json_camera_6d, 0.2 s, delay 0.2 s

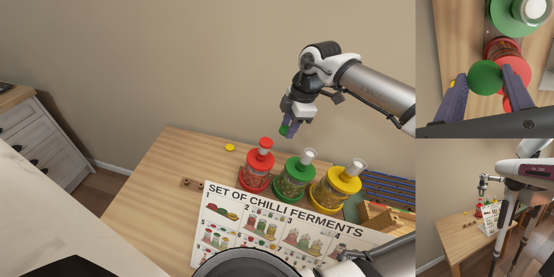R 254 -30 574, 1 68 74, -3 74 -68, 42. Base. Camera 671, 0 -69 -73
{"arm": {"position": [0.254, -0.030, 0.574], "rotation": [0.999, 0.018, -0.027, -0.032, 0.736, -0.676], "gripper": 0.042}, "base": [0.000, 0.000, 0.000]}

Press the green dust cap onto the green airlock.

{"arm": {"position": [0.306, 0.011, 0.521], "rotation": [0.993, 0.087, -0.084, -0.121, 0.724, -0.679], "gripper": 0.032}, "base": [0.000, 0.000, 0.000]}
